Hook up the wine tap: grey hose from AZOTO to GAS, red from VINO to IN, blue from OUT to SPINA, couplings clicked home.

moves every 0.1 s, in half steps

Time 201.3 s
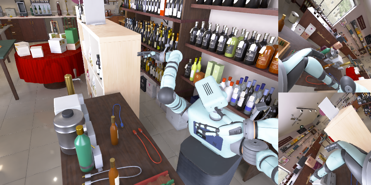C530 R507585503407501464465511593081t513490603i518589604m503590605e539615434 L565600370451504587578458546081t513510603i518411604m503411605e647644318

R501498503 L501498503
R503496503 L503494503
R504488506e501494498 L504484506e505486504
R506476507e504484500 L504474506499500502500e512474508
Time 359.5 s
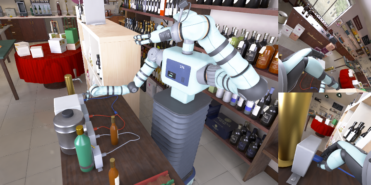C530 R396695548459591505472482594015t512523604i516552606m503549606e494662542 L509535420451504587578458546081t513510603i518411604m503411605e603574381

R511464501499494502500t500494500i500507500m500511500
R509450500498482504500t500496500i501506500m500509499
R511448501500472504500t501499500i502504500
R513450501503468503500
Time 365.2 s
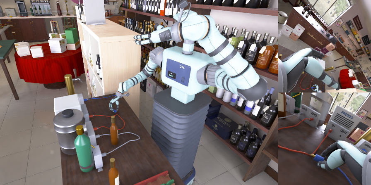C530 R456703521507594467408493461012t512525604i518549606m503548605e523655599 L509536420451504587578458546081t513510603i518411604m503411605e603574381

R462468502504534495500i499491497
R459472503504536495500t502513497
R460474501503536497500t502514496i499490496
R460478501502536496500t502516495i499488495m501496498
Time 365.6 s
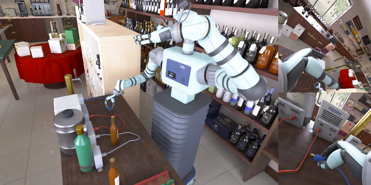C530 R446697521502595469401497486012t513524604i518549606m503548605e522661590 L509536419451504587578458546081t513510603i518411604m503411605e603574381

R461482499502536496500
R463486498503536499500
R468488498503536499500
R469490497503536499500
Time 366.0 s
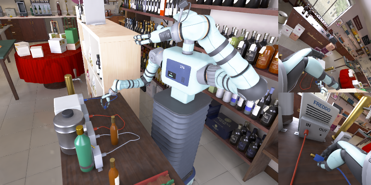C530 R438694521496595470401500514011t513525604i518549606m504547605e519667578 L509535420451504587578458546081t513510603i518411604m503411605e603574381

R471494496503536499500
R476498495501536498500
R478500494500536500500
R481500493502536501500
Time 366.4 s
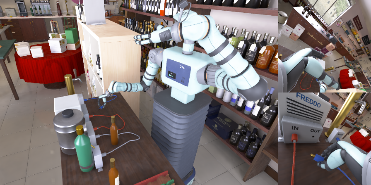C530 R431694520489596473409501541011t513525604i518549606m504547605e517671564 L509536419451504587578458546081t513510603i518411604m503411605e603574381

R483500494502536501500
R483500494502536501500e488502444
R484500492500536500500e477496459
R485498493500536500500e475492464
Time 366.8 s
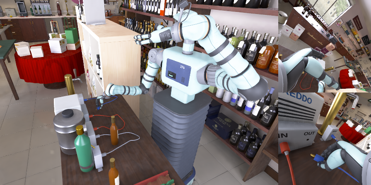C530 R427695518482596478424501565011t513525604i518549606m504547605e514671552 L509535419451504587578458546081t513510603i518411604m503411605e603574381

R485496495502536501500t501511497i500491497m500498499e473492463
R484494492502536501500e470490464
R482496492499536502500e468488465
R480498491499536502500t502511497e468484459
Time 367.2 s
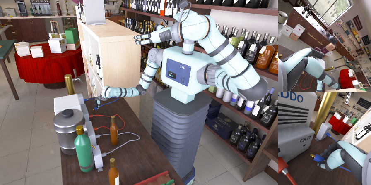C530 R423695517476596484445500584012t512524604i519549606m504548605e507669545 L509536419451504587578458546081t513510603i518411604m503411605e603574381

R477500492500534500500
R476504489500530500500t502512497
R480504491500522500500
R491500496500512500500t502513496i498490496m500496498
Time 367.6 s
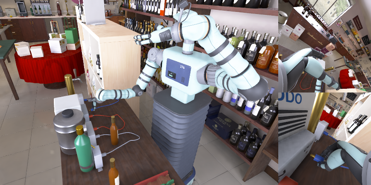C530 R417696514473596490465500594012t512524604i519549606m504548605e501665535 L509536419451504587578458546081t513510603i518411604m503411605e603574380

Rt502511497i498491497m500497499
hold
hold
R496498500
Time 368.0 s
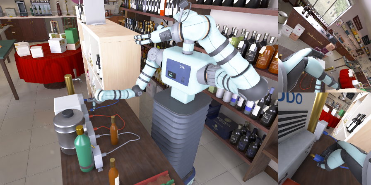C530 R417696514473596490467500594012t513524604i517549606m504548605e501665534 L509535419451504587578458546081t513510603i518411604m503411605e603574380

R490500498
R490498498
R492496498
R494496499
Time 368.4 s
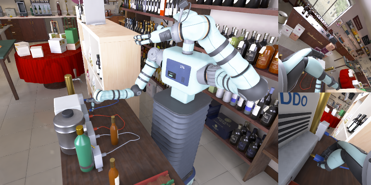C530 R415696513473596490467500594012t513524604i517549606m504548605e499664533 L509536419451504587578458546081t513510603i518411604m503411605e603574380

R496498498
R495498496498506504500
R495496491497512505500
R497496492498510504500
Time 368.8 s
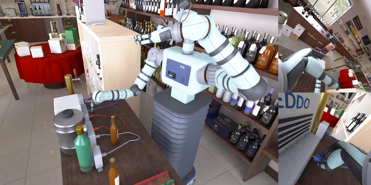C530 R414696512471595491471501596012t512525604i517549606m504548605e498663531 L509535420451504587578458546081t513510603i518411604m503411605e603574380

Rt503512497i500490496
Rt503514496i500489496
Rt504515495i500488495m500496498
R498498499t504518494i499486494m500495498
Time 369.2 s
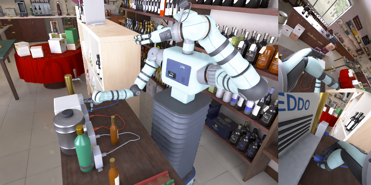C530 R413696512470595491473500596011t512525604i518549606m504548605e497662530 L509535419451504587578458546081t513510603i518411604m503411605e603574380

R496498498t504522492i498483493m500494497
R495498496
R486498487t504523491
R478498481i502483493
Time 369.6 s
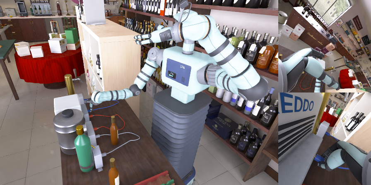C530 R412696511470595492473500596011t511525604i514549606m503548605e496661529 L509535420451504587578458546081t513510603i518411604m503411605e603574381

R481498484
Rt504520492m501491496
hold
hold
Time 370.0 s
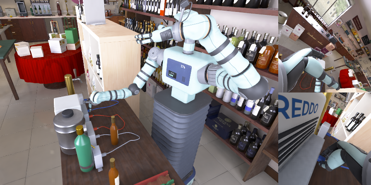C530 R411696510470595492473500596011t510528603i518551606m502551606e494659528 L510535420451504587578458546081t513510603i518411604m503411605e603574381

R497498501
R507498510
R505498509
Rt503521492i498483492m501493497
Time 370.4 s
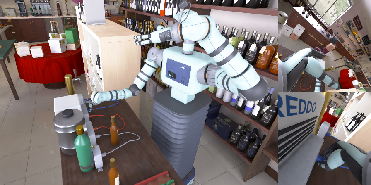C530 R411696511470595491473500596010t511527603i518550606m503548605e496661529 L508536419451504587578458546081t513510603i518411604m503411605e603574380

R504496506t503519494i498485494m501494498
Rt503522492i499483493
Rt503520493i500485494
Rt502517494i500488495m501496498
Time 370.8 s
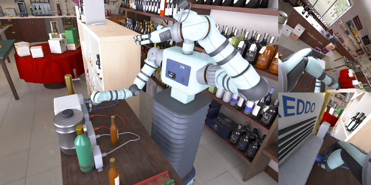C530 R411696511470595491473501596011t511526604i517550606m503548605e496661529 L509536419451504587578458546081t513510603i518411604m503411605e603574380

R503496503t501506499i499496499m500499500
Rt500499500i499501500m500501500
Rt500499500i499501500
R503494503t500499500i500502500m500502500
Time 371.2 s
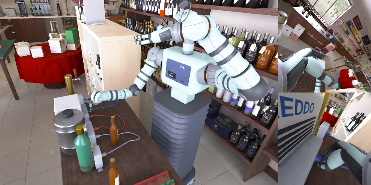C530 R412696511470595491473501596014t512523604i516551606m503549606e496661529 L509535419451504587578458546081t513510603i518411604m503411605e603574380

R505484503t500499500i500502500m500503500e498500504
R509474504t500495500i500507500m500508500
R509462504t501495500i500507500m500508500
R507448503498500504500t501500500i501502500m500503500
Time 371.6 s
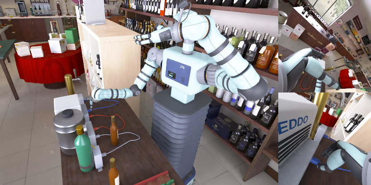C530 R413689512469595491473501596026t512519604i517558606m503557606e497662529 L509535419451504587578458546081t513510603i518411604m503411605e603574380

R505432504498500508500t501497500i501504499m500505500
R505420509500500509500t501492500i501509499m500510500
R510416522500500509500t500490500i500511500m500511500e498498499
R512420536498500508500i500508500e499502506
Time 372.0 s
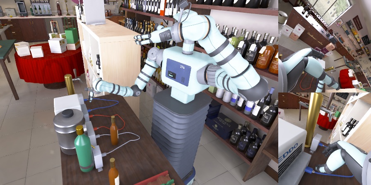C530 R414672515463592490472500596042t512512604i517566606m503566606e498662528 L509535419451504587578458546081t513510603i518411604m503411605e603574380

R513426539499500506500t500496500e498500504
R514432537500500504500
R511448529500500504500
R508466521
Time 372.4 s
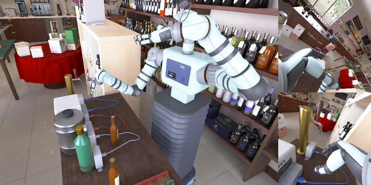C530 R417659522460591489472499596046t512510604i517568605m503568606e498662528 L509535419451504587578458546081t513510603i518411604m503411605e603574380

R506482511
hold
hold
hold
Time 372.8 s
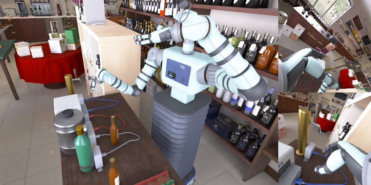C530 R417658523460591489472499596046t512510604i517568605m503568606e498662528 L509536419451504587578458546081t513510603i518411604m503411605e603574380

hold
hold
hold
hold
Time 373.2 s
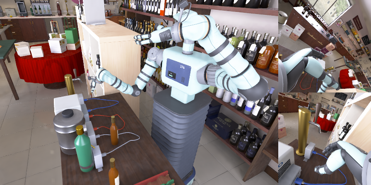C530 R417658523460591489472499596046t512510604i517568605m503568606e498662528 L509535419451504587578458546081t513510603i518411604m503411605e603574380

done
